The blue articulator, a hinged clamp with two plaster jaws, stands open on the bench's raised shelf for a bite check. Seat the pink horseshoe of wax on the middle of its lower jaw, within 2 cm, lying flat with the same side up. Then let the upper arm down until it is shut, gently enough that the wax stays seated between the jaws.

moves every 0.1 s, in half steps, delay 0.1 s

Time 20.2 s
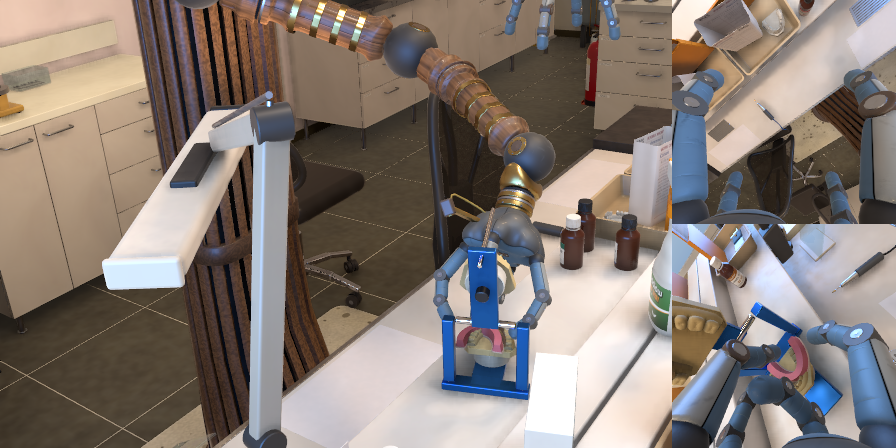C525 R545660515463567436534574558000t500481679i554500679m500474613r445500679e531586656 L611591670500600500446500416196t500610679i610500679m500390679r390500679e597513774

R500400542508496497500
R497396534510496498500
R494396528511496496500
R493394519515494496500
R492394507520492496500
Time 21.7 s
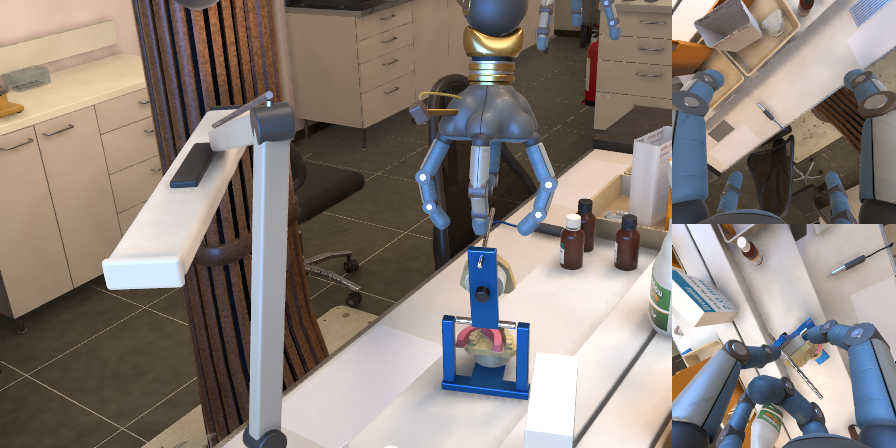C525 R540616492491597476530525592000t500481679i555500679m500474613r445500679e525532610 L611591670500600500446500416196t500610679i610500679m500390679r390500679e597513774

R495508491501500498500
R497502501
hold
hold
hold
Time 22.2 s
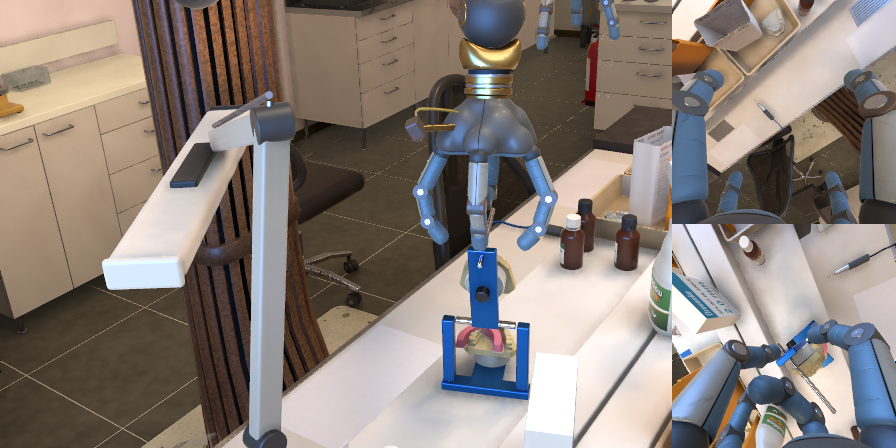C525 R540617490492597477530524592000t500481679i555500679m500474613r445500679e523533607 L611591671500600500446500416196t500610679i610500679m500390679r390500679e597513774

hold
hold
hold
R496498503
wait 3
Rt500492499i494500502r507500501
hold
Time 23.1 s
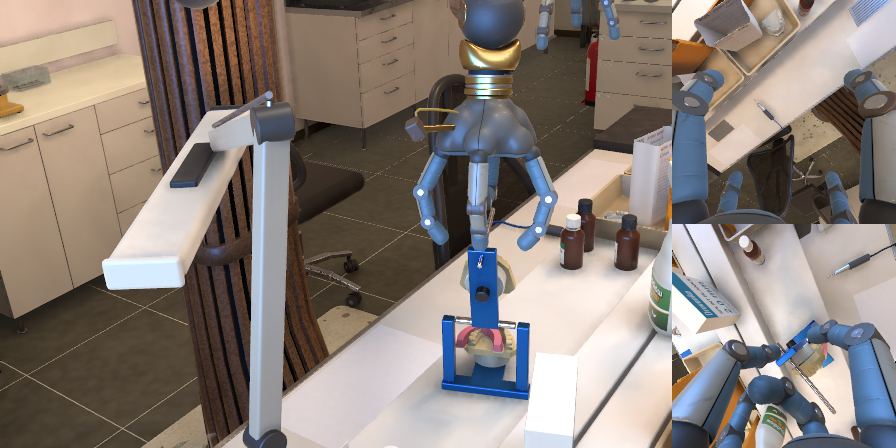C525 R540617490492597477530524592000t500480679i555500679m500474613r445500679e524533608 L611591670500600500446500416196t500610679i610500679m500390679r390500679e597513774

Rt500492499i493500501r507500501
Rt500490500i491500500r508500500
Rt500488501i490500499r509500499
Rt500487501i490500499r509500499
Rr507500499
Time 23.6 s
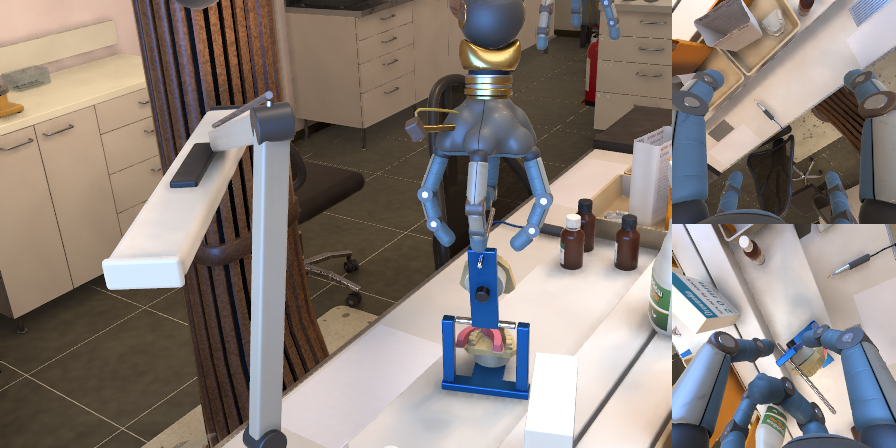C525 R540617490492597477530524592000t500464678i543500680m500474613r457500680e524533608 L611591670500600500446500416196t500610679i610500679m500390679r390500679e597513774

Ri496500499
hold
hold
R496514503
R497526505
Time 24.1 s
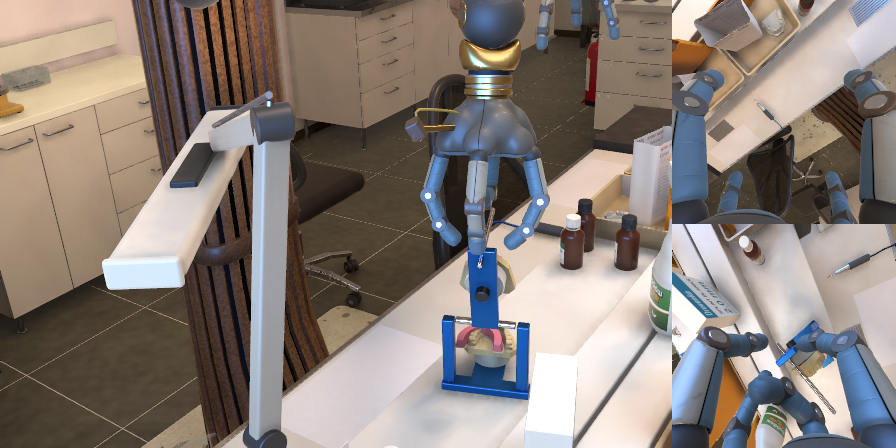C525 R540620490492597477530524592000t500458679i538500679m500474613r463500679e524534608 L611591670500600500446500416196t500610679i610500679m500390679r390500679e597513774

R496530503
R497522501
R496512503
hold
R496498503
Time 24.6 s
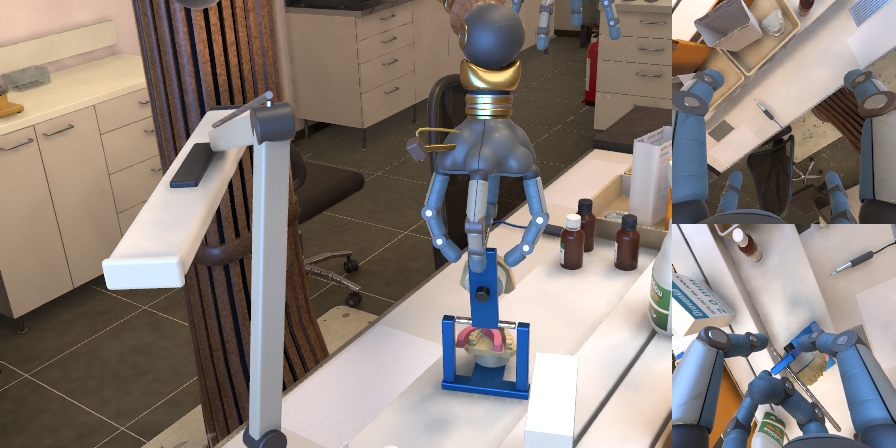C525 R540624490492597477530524592000t500458679i538500679m500474613r463500679e524536608 L611591670500600500446500416196t500610679i610500679m500390679r390500679e597513774

hold
hold
hold
Ri495500501r505500501
hold
Ri495500501r505500501
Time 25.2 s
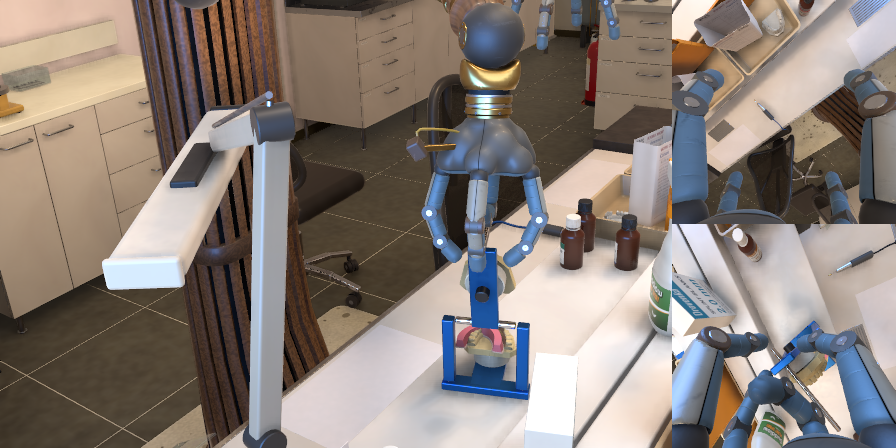C525 R540624490492597477530524592000t500458679i534500680m500474613r466500680e524536607 L611591670500600500446500416196t500610679i610500679m500390679r390500679e597513774

Ri495500500r505500500
Ri495500500r505500500
Ri494500500r506500500
Ri494500499r506500499
Ri493500499r507500499
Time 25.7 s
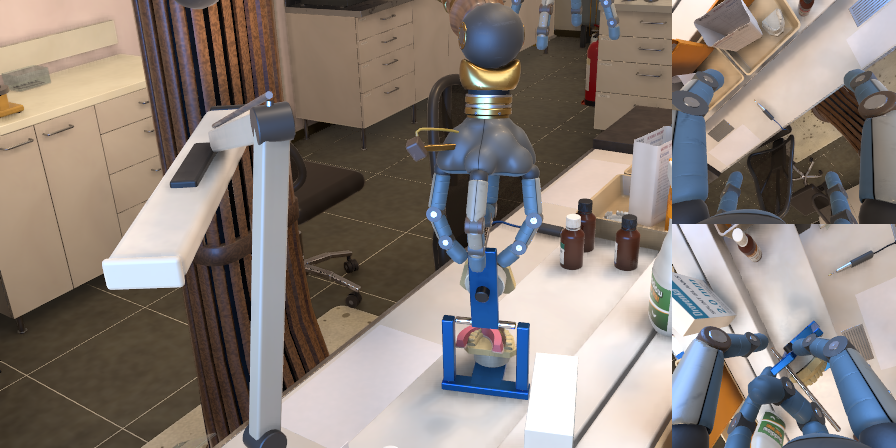C525 R540624490492597477530524592000t500458679i528500680m500474613r472500680e524536607 L611591670500600500446500416196t500610679i610500679m500390679r390500679e597513774

Ri492500498r508500498
Rr508499498
Ri491500497r510499497
Ri489500495r511499495
R496500503r512500495
R499498511497500501500
R503496521495500502500
R507496537490500502500
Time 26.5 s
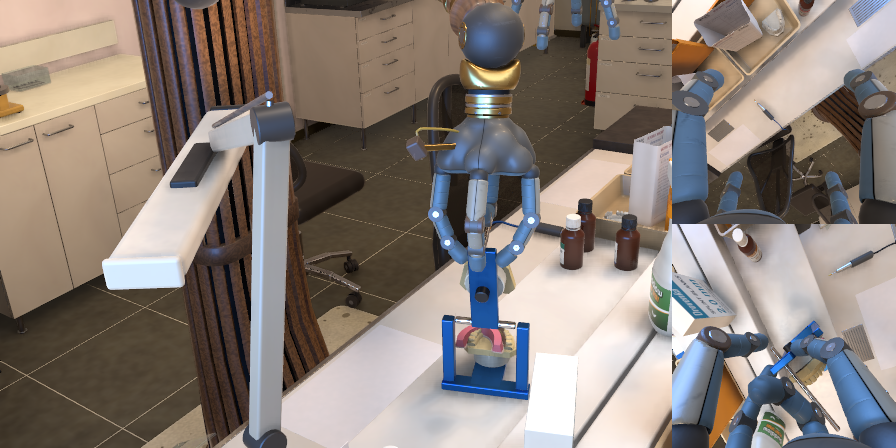C525 R541623492491597475530526592000t500458679i527499681m500474613r474499681e526536611 L611591670500600500446500416196t500610679i610500679m500390679r390500679e597513774

R513498548489500504500
R516502556487500505500
R517510559487500505500
R517516559487500505500
R516522556486500507500
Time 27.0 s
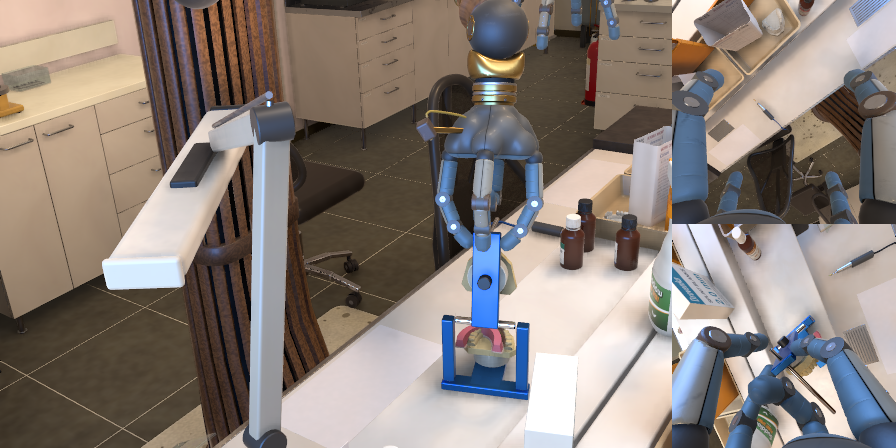C525 R545624504489593465529537588000t500458679i527499681m500474613r474499681e534538632 L611591671500600500446500416196t500610679i610500679m500390679r390500679e597513774

R513530552486500507500
R512534550485500504500
R512540545485500504500
R509546542486502507500
R507548537487502505500
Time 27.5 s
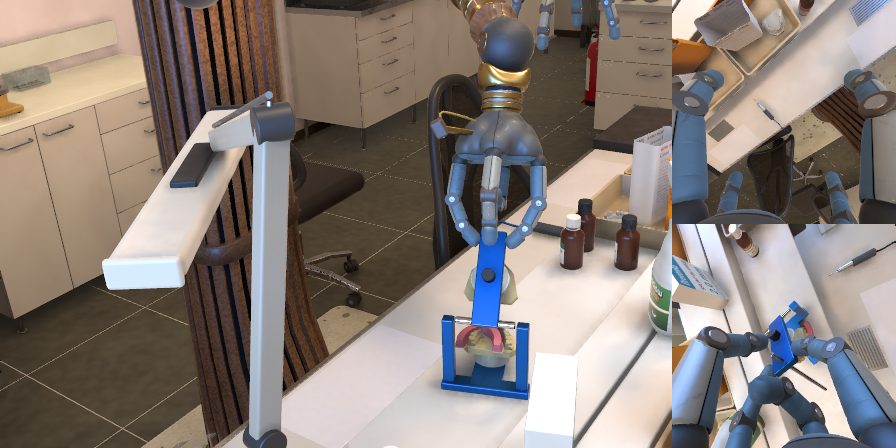C525 R550633518484586452527550582000t500458679i527500681m500474613r474499681e538549653 L611591671500600500446500416196t500610679i610500679m500390679r390500679e597513774

R505552531487500505500
R503554526487500505500
R503554521487500505500
R501546516489500504500
R499538511492500503500
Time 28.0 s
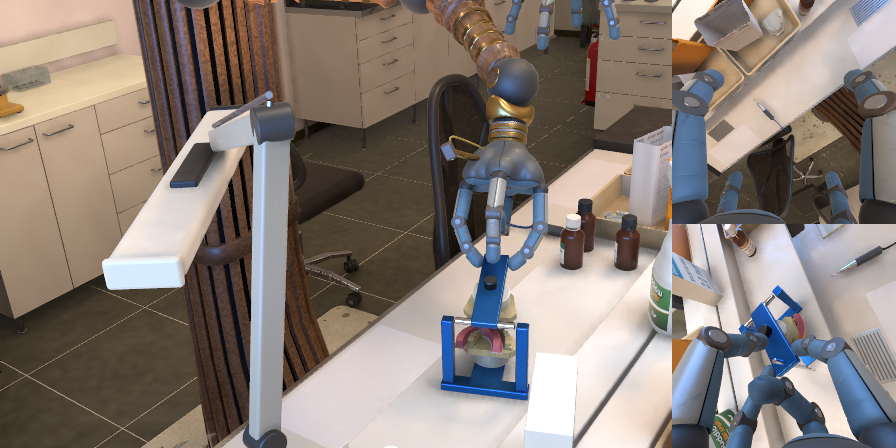C525 R552648526480578441524563574000t500458679i527499681m500474613r474499681e537566665 L611591671500600500446500416196t500610679i610500679m500390679r390500679e597513774

R497528505493500501500
R496520503496500500500
R497512501497500501500
R496510500
R496508500
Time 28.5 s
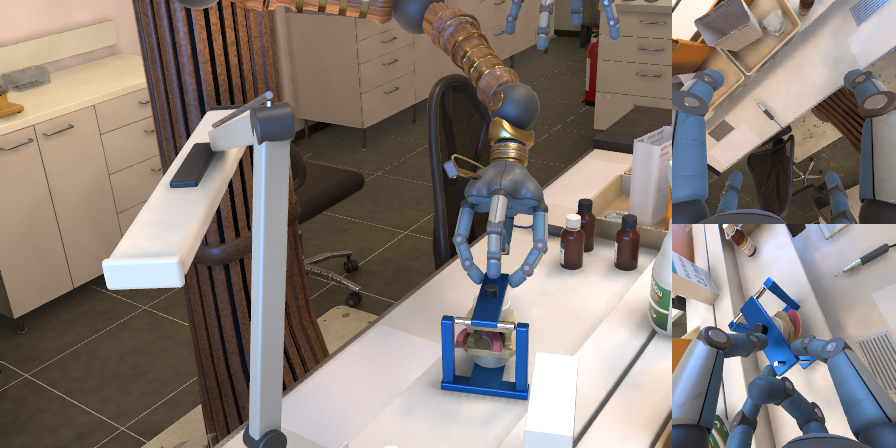C525 R552653526479575437523567571000t500458679i527499681m500474613r474499681e535573667 L611591671500600500446500416196t500610679i610500679m500390679r390500679e597513774

R496506500498500499500
R496506500
hold
hold
Ri505500500r495500500
hold
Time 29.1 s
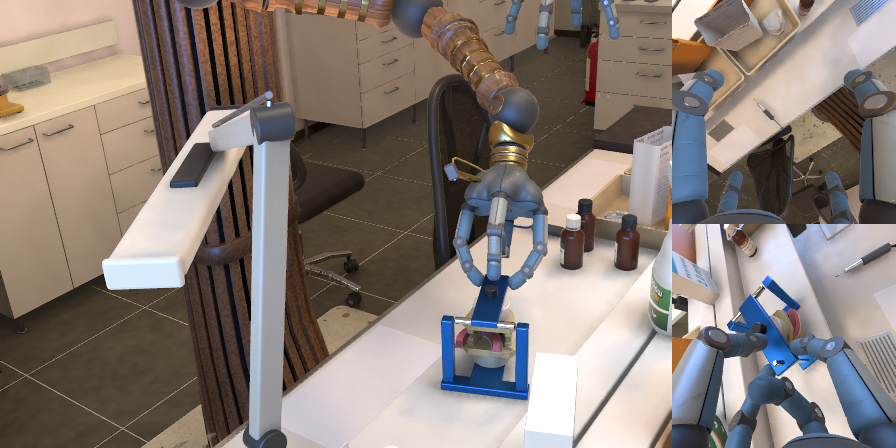C525 R552654527479574436523568570000t500458679i527498681m500474613r474498681e535574668 L611591671500600500446500416196t500610679i610500679m500390679r390500679e597513774

hold
Ri506501500r494501500
Ri505501499r495501499
Ri505502499r495502499
Rr496502499
